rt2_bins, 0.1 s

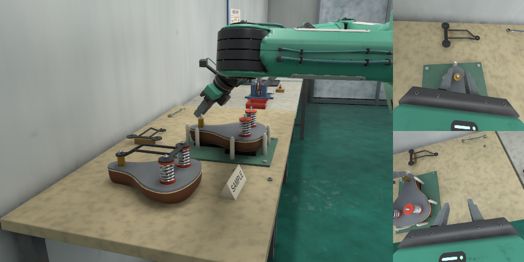R 514 -245 191, 61 1 -79, 2 -100 0, 46. L 696 2 124, 64 -10 -76, -16 -99 0, 29. Base. Camera 283 1029 414, 37 -88 -31, -93 -38 -3

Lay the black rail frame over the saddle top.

0 128 128 128 128 128 128 149 128 128 141 128 128 128 187 128 128 128
